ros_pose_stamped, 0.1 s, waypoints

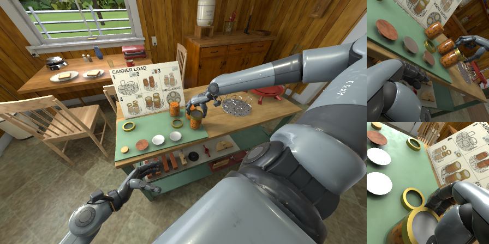R 466 -403 114, 0 -3 -100, 86 52 -1, 64, tips 17 6 124, 27 86 124, 6 86 124, -14 42 56. L 313 -74 86, -46 -88 -11, -86 41 31, 96, tips 17 11 122, 29 -104 124, 6 -104 125, -18 -104 121. Base. Head -37 46. Camera 113 -47 563, 56 -42 -72, -60 -80 0
right_pose: {position: {x: 0.4664, y: -0.4029, z: 0.1142}, orientation: {x: 0.491, y: 0.871, z: -0.014, w: 0.010}}
right_gripper: {position: 0.0642}
right_thumb: {thumb_x: 0.0173, thumb_y: 0.0056, thumb_z: 0.1237}
right_index: {index_x: 0.0272, index_y: 0.0863, index_z: 0.1244}
right_middle: {middle_x: 0.0056, middle_y: 0.0862, middle_z: 0.1242}
right_ring: {ring_x: -0.0135, ring_y: 0.0425, ring_z: 0.0563}
left_pose: {position: {x: 0.3125, y: -0.0738, z: 0.0860}, orientation: {x: 0.482, y: -0.569, z: 0.249, w: 0.618}}
left_gripper: {position: 0.0960}
left_thumb: {thumb_x: 0.0169, thumb_y: 0.0108, thumb_z: 0.1222}
left_index: {index_x: 0.0289, index_y: -0.1041, index_z: 0.1240}
left_middle: {middle_x: 0.0056, middle_y: -0.1040, middle_z: 0.1246}
left_ring: {ring_x: -0.0178, ring_y: -0.1044, ring_z: 0.1211}
base: {forward: 0.0000, left: 0.0000, turn_left: 0.000}
head: {pan: -0.645, tilt: 0.804}

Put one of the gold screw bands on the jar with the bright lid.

right_pose: {position: {x: 0.4653, y: -0.3989, z: 0.1098}, orientation: {x: 0.600, y: 0.800, z: -0.002, w: -0.003}}
right_gripper: {position: 0.0495}
right_thumb: {thumb_x: 0.0193, thumb_y: 0.0388, thumb_z: 0.1188}
right_index: {index_x: 0.0261, index_y: 0.0689, index_z: 0.1234}
right_middle: {middle_x: 0.0056, middle_y: 0.0721, middle_z: 0.1226}
right_ring: {ring_x: -0.0134, ring_y: 0.0421, ring_z: 0.0563}
left_pose: {position: {x: 0.3138, y: -0.0750, z: 0.0854}, orientation: {x: 0.483, y: -0.569, z: 0.248, w: 0.618}}
left_thumb: {thumb_x: 0.0169, thumb_y: 0.0111, thumb_z: 0.1225}
left_index: {index_x: 0.0289, index_y: -0.1037, index_z: 0.1237}
left_middle: {middle_x: 0.0056, middle_y: -0.1041, middle_z: 0.1246}
left_ring: {ring_x: -0.0180, ring_y: -0.1050, ring_z: 0.1210}
base: {forward: 0.0000, left: 0.0000, turn_left: -0.001}
head: {pan: -0.639, tilt: 0.803}
